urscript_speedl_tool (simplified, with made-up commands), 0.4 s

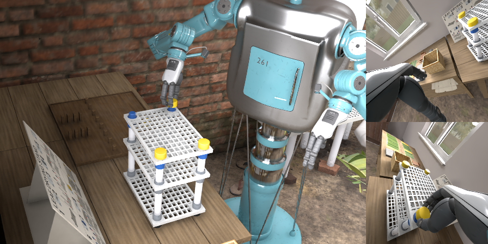R 16 736 1307, 2 100 -5, -38 -4 -92, 27, tips 15 24 124, 21 67 125, 4 66 125. L 430 727 1037, 0 100 0, 58 0 81, 96, tips 15 12 123, 21 -106 124, 4 -106 125. Base. Camera 1037, 4 53 85, 100 -7 0

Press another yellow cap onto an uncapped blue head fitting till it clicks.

right: speedl(in_tool([-0.001, -0.001, 0.022, 0.00, 0.00, 0.00]), a=5)
right: rq_move(223)
right: set_thumb([0.000, 0.003, -0.001])
right: set_index([-0.001, -0.003, 0.000])
right: set_middle([0.000, 0.000, 0.000])
left: speedl(in_tool([0.000, 0.000, 0.000, 0.00, 0.00, 0.00]), a=5)
left: rq_move(0)
left: set_thumb([0.000, 0.000, 0.000])
left: set_index([0.000, 0.000, 0.000])
left: set_middle([0.000, 0.000, 0.000])
set_base([0.000, 0.000, 0.000])
